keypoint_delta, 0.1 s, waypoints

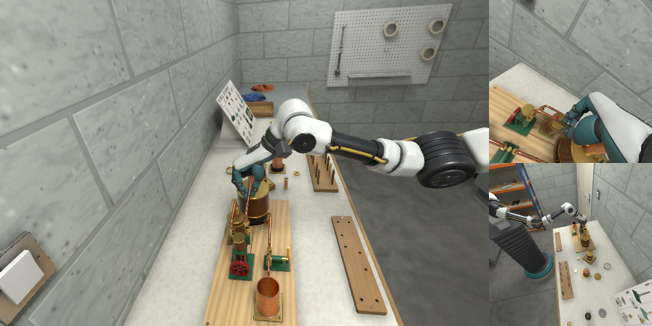R -12 387 488, -3 100 -3, -98 -2 19, 2, tips 15 38 125, 24 54 126, 6 56 125, -10 43 56, -22 42 51. Base. Camera 592, -3 52 85, 100 6 0

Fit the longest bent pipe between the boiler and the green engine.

R501504500494500501503501500t503514496i498492497m500495498r500500500l500500500 B500499500
